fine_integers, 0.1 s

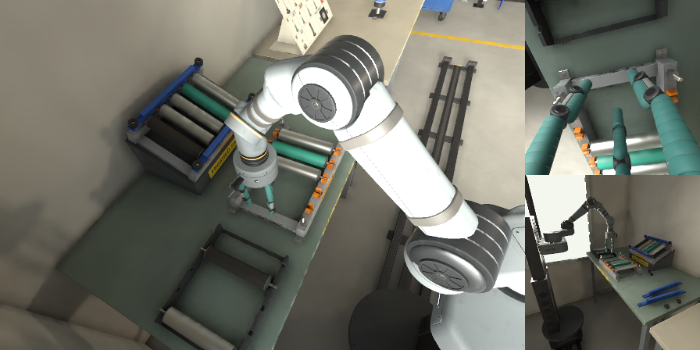R 580 2 119, 0 -1 -100, 87 50 -1, 64. Base. Camera 329 341 799, 35 -49 -80, -88 -47 -10
57980,203,11855,15707,27170,-123,6429,0,0,0

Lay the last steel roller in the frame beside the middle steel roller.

57959,5644,11555,15707,27207,-97,6428,0,-7,0
